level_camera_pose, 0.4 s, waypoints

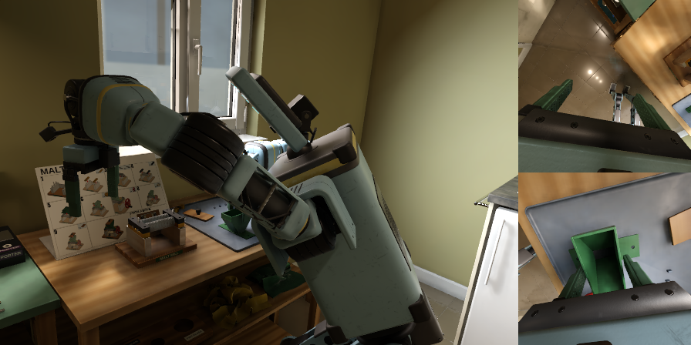R -44 557 1327, 0 100 0, -74 1 67, 66. L -317 289 719, 0 100 0, 23 0 97, 110. Base. Camera 627, 2 28 96, 100 -7 0
R489639582500600500426501567066 L421572430500600500523500597110 B500500500

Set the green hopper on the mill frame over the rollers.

R489639582500600500426501567058
